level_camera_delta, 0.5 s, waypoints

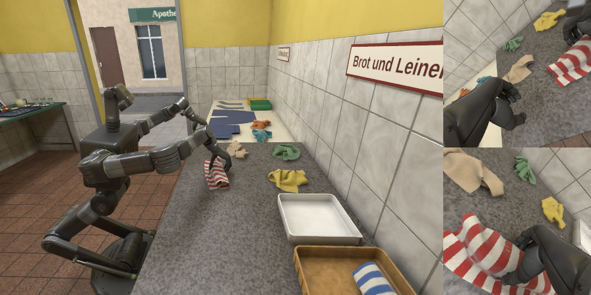R -22 572 1009, -14 99 -2, 98 14 17, 60, tips 17 -7 124, 21 68 126, 4 68 126, -13 67 122, -27 63 110. L -142 481 1268, 0 100 0, -100 0 -3, 32, tips 15 -23 124, 21 -70 125, 4 -70 125, -12 -71 122, -28 -73 109. Base. Camera 604, -1 41 91, 100 3 0

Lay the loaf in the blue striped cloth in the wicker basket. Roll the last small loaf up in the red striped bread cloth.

R500471500500501499486t498514502i500494499m500497499r501497499l500500500 L500500501500500500501t500500501i500499499m499500500r500500500l500500500 B500500500
